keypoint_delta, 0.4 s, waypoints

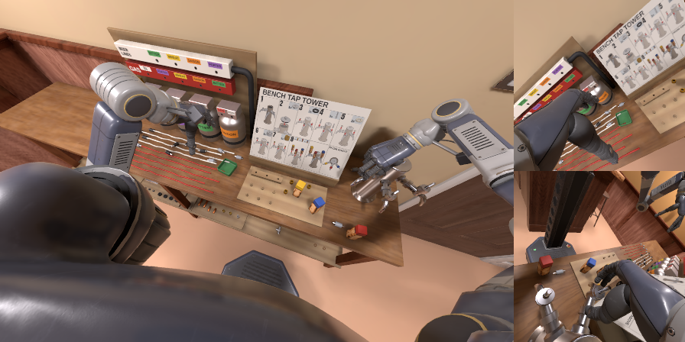R 395 503 307, 0 100 0, -96 0 -27, 46, tips 19 14 125, 24 75 125, 6 75 125, -10 40 66, -21 39 60. L -162 375 357, 0 100 0, -34 0 -94, 96, tips 15 12 123, 21 -106 124, 4 -106 125, -13 -107 122, -28 -104 102. Base. Camera 1506, 0 85 53, 100 0 0

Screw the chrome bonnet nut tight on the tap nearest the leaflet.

R500500501495501499504501501t496504499m500499500r500500499l500500500 L499500501501500499501500499 B500500500
